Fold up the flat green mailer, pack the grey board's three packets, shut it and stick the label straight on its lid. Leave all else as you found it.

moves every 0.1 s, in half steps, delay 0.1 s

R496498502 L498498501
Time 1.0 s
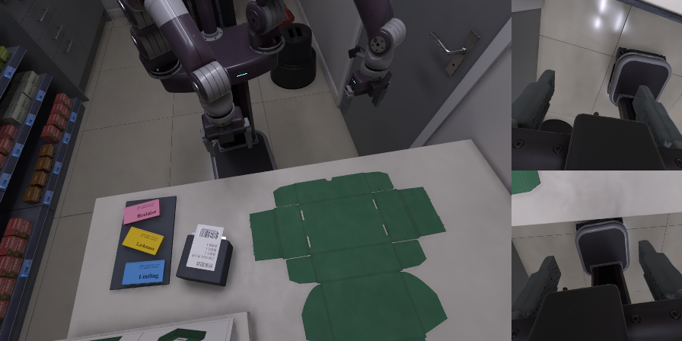C561 R468646351499600500403500477094e433555401 L567657393499600501403500476094e529555431

R498494501 L498492501
R498480501e502484499 L496478502e500482500
R497464504e500466500 L496462502e500466500
R497450504e498456501 L496452502e500458500
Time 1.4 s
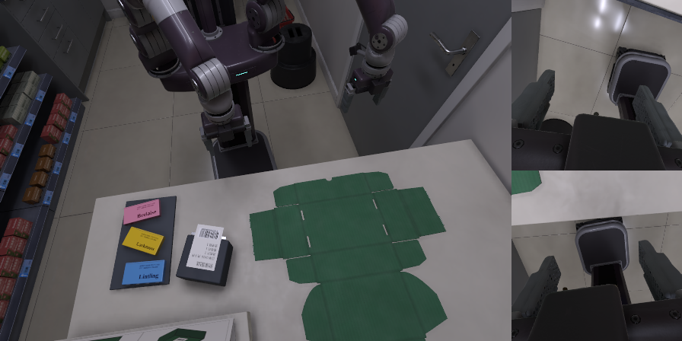C561 R468644351499600500403499477094e433554401 L567655393499600501403499476094e529553431

R496450502e500458500 L496450502e498458501
R498452501e500460500 L498452501e500458500
R498458501e501462497 L498458501e502460499
R498460501e501462497 L498460501e502460499
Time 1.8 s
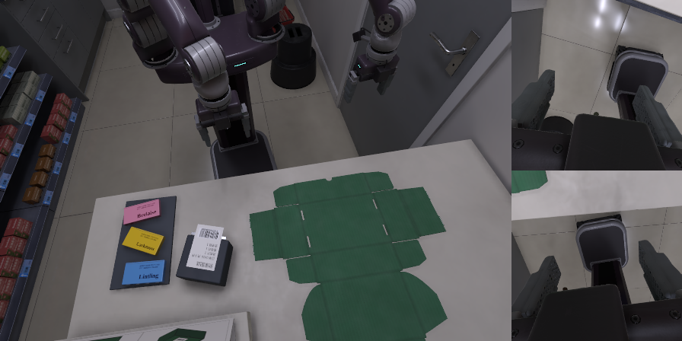C561 R468632351499600500403500477094e433544401 L567644393499600501403500476094e529544431

R496468502e503464496 L498468501e503464496
R496482502e503476496 L496482502e504476495
hold
hold
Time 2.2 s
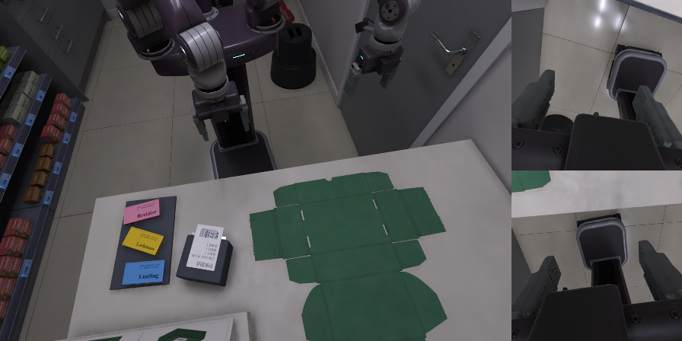C561 R468627351499600500403500477094e433536401 L567639393499600501403499476094e529536430

L498496501
hold
R496498500 L496496500
R470512491499500498500 L473508480
R440530478501500497497 L446520455499500503496
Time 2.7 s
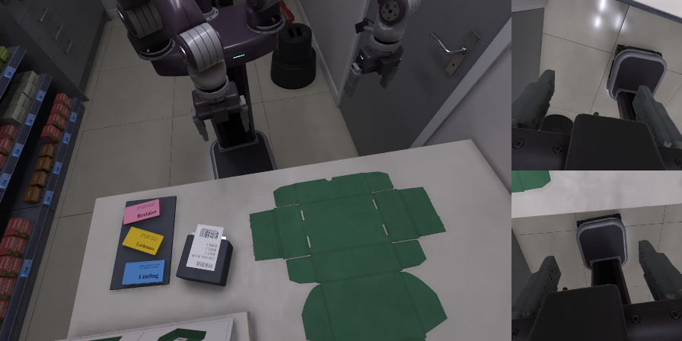C561 R468627351499600500403500477094e433536401 L567639393499600501403499476094e529536430

R423540471501500497500 L429526441
R420542471500500496500 L425528438497500504496
R421540472 L428528439
R422538474499500498496 L429528441497500504500
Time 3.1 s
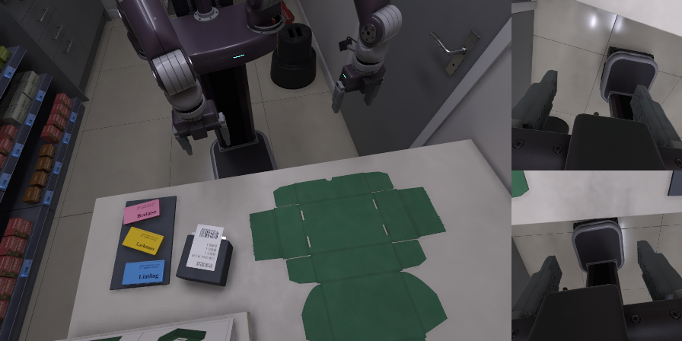C561 R453636345502600501403503476091e427538395 L554644381498600501403498476088e525539423

R421538472499500498500 L429526441496500505500
R421540472499500498500 L428528439496500505496
R423540471499500498500 L428528439497500504500
R423540471499500498497 L429526441497500504500
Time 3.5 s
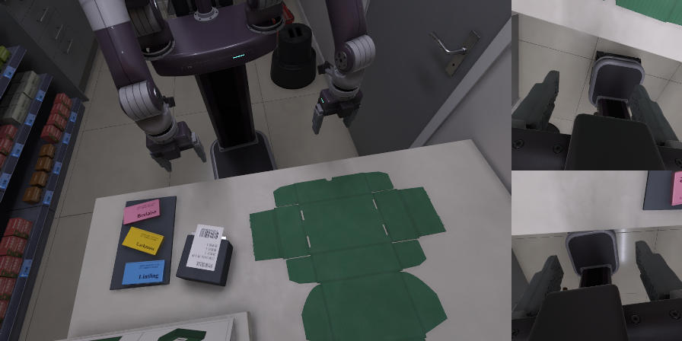C561 R438644339504600501403505476087e419542389 L540650369496600500403496476084e519545413

R423540471499500498500 L453518460
R424540473501500497500 L481506485
R450526484
R481508494
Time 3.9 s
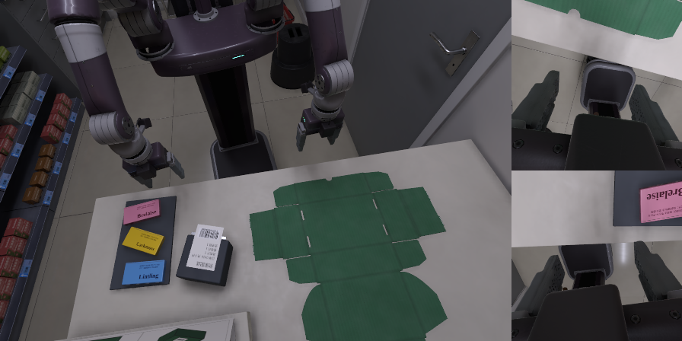C561 R419654332507600502403508476084e410548381 L528655358494600499403494476084e515549407

R498498501
hold
hold
hold
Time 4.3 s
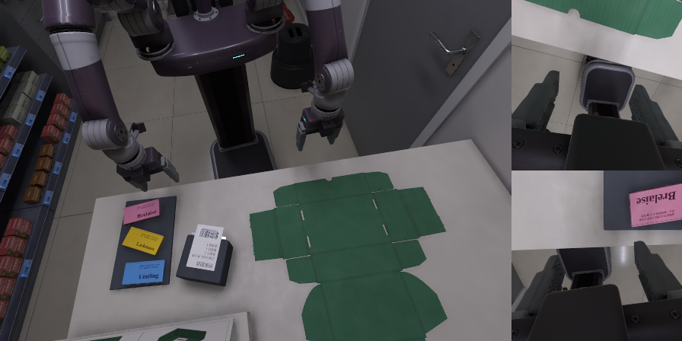C561 R417656331507600502403508476084e409550380 L528655358494600498403494476084e515549407

R499496503
L499496503
hold
hold
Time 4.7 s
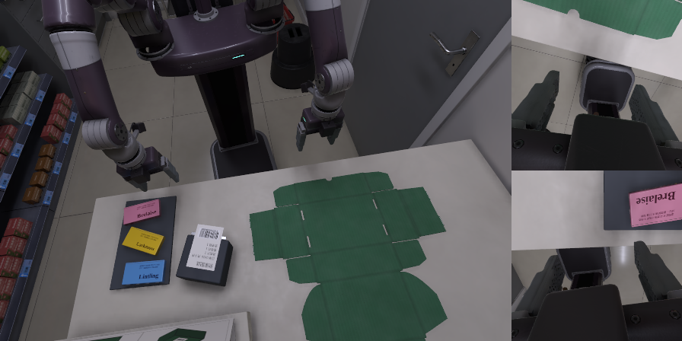C561 R417655331507600502403507476084e409549380 L528655358494600498403494476084e515549407

hold
L501498502 B501501500
B503507499
B508516497
B513526495
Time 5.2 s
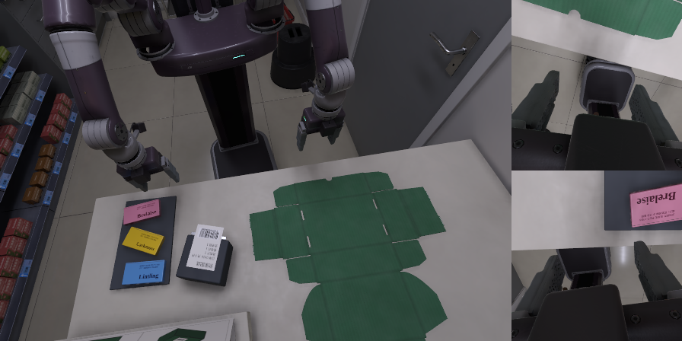C561 R417655331507600502403507476084e410549380 L529655358494600498403494476084e516549407

B517535493
B521542492
B524548491
L499498503 B526552490
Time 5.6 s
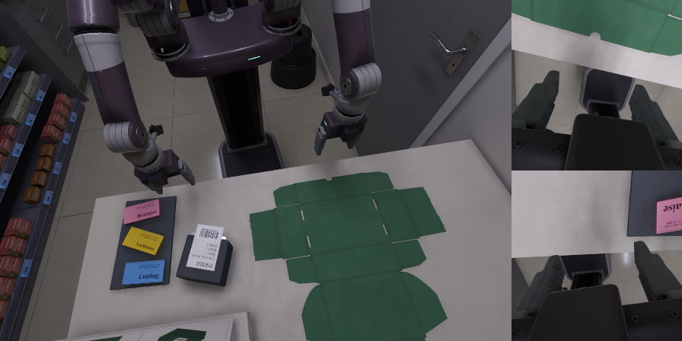C561 R431655328507600502403507478084e425550377 L543655353494600499403494478084e531550402

B528557489
B530559489
B530559489
B529558490
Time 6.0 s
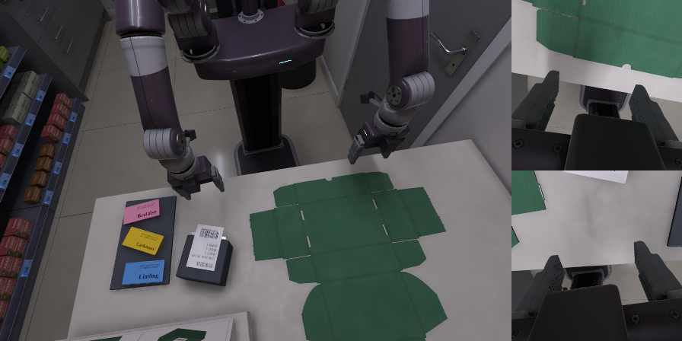C561 R450655323507600502402508481084e448549371 L562655345494600499402494481084e556549393

B527555490
B525550490
B522545491
R495498503 B519538493
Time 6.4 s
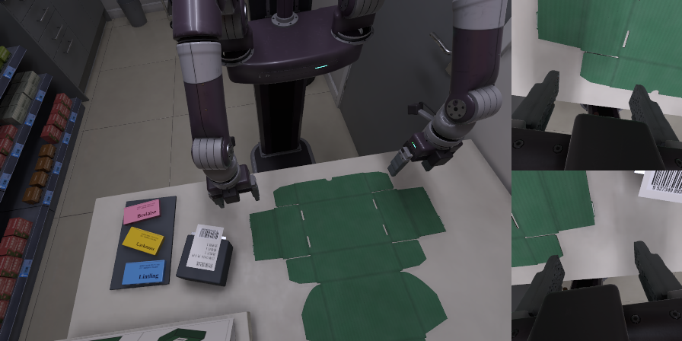C561 R476655316507600501401507485084e472549365 L589655333494600499401493485084e580549383

B515530495
B511521496
B506512498
hold
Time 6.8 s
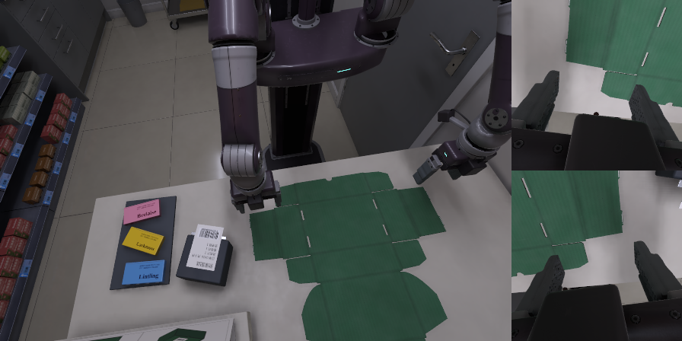C561 R488655312507600501401507486084e484549361 L601655327493600499401493486084e593549377

hold
hold
hold
hold
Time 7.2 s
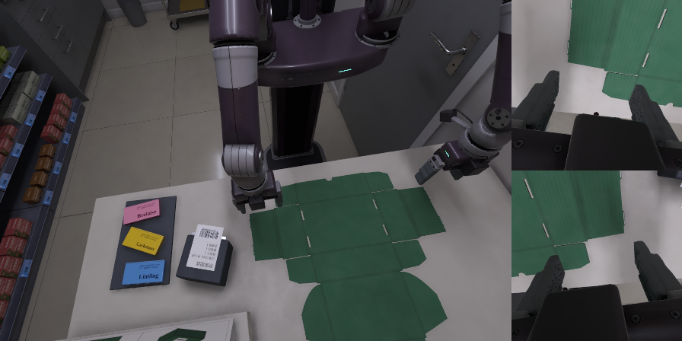C561 R488655312507600501401507487084e486549361 L602655327494600499401494486084e594549377

hold
hold
hold
R495534482 L509534484
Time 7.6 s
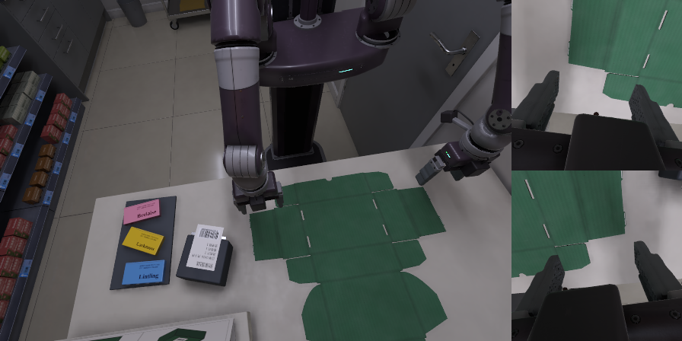C561 R489655311507600501401507486084e486549361 L602655327494600499401494486084e594549377

R492572461 L522572465
R491588450 L526588456
R493580454 L523582458498500501500
R496546475 L514548479
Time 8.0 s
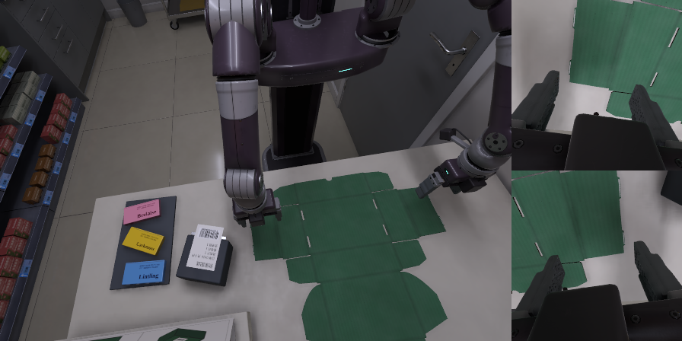C561 R487668304507600502401507486084e485562353 L606668320494600500401494486084e597561369

R496512497
L501496506
hold
R500504500498500501500 L500504500500500500500
